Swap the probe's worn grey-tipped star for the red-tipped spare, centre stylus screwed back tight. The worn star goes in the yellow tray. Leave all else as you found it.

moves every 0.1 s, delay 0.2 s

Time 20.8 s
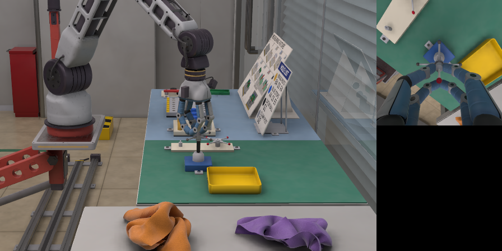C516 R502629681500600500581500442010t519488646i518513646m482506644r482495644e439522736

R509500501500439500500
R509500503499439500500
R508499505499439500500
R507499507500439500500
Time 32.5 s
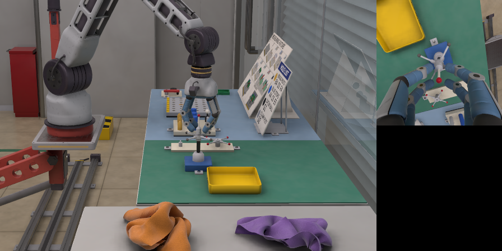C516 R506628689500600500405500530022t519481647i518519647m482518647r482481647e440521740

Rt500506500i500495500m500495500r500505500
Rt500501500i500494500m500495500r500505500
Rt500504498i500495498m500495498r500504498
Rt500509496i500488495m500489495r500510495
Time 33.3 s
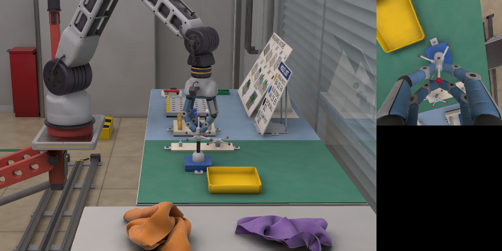C516 R506629689500600500404500528010t519487646i518513646m482505643r482494643e440521740

R491499499500442500500
R491499497500439500500t499514494
R492499495500439500500
R493500493500439500500
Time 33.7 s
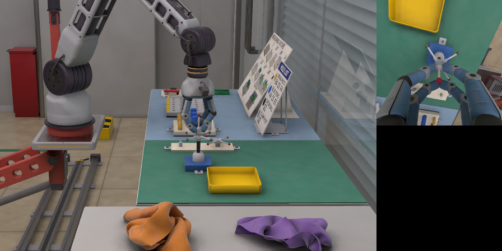C516 R503628689500600500407500463009t519487646i518513646m482505643r482494643e439520740

R494500492500439500500
R496499491500439500500
R498499491499439500500
R501500491499439500500
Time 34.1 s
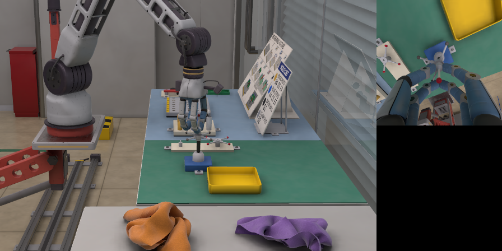C516 R500628686500600500472500404009t519488646i518513646m482505643r482494643e437520739

R503500491500439500500
R505499492500439501500
R506500493500439500500
R508500495500439500500
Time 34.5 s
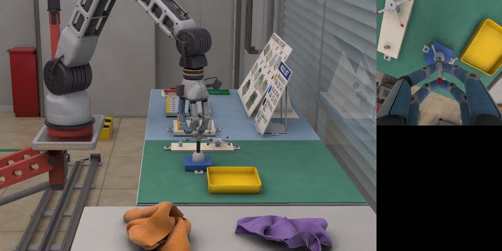C516 R501628682501600500557499418009t519488646i518513646m482505643r482494643e438521737

R509500496500439500500
R509499499499439500500
R509499501499439500500
R509500503500439500500
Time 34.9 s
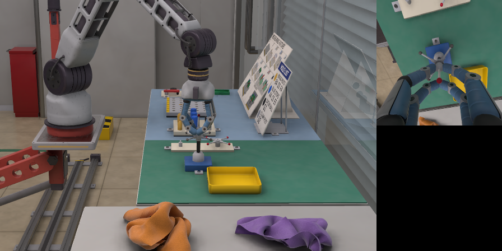C516 R504628680501600500600499494009t518488646i518513646m482505643r482494643e440523735

R508500505500439501500
R507500507500439501500
R505500508500439500500
R503500509500439500500
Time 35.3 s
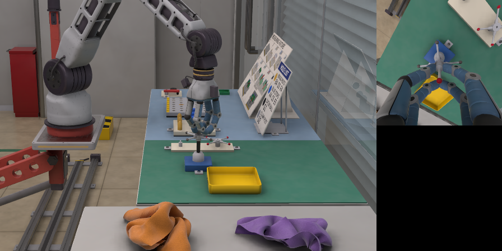C516 R508628681500600499567500574009t518488646i518513646m482505643r482494643e442524735

R501499510500439500500
R500500509500443500500
R499499505500464500500
R499498502500486500500
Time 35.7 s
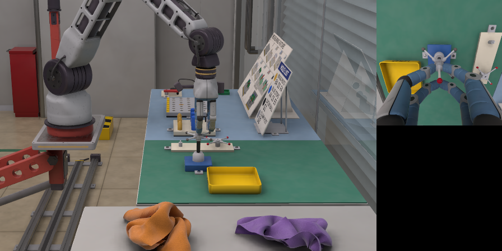C516 R509628685500600500484500599009t518488646i518513646m482505643r482494643e443523737

hold
R500499500
hold
Ri499480491
R500499500
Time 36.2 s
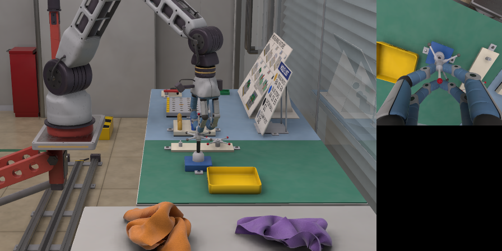C516 R509628686501600500463500593009t518488646i518513646m482505643r482494643e442523738

R500494500
R499489501500502500500
R497485506500508500500
R494485512500516500500i499480491
R490491520500523500500i499480491
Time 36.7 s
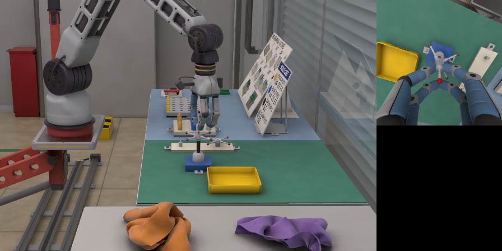C516 R508625686501600500464501593009t518488646i518513646m482505643r482494643e441522739

R487497525500527500500i499480491
R487502525500528500500i499480491
R488504522500529500500i498480491
R490506519501529500500i498480491
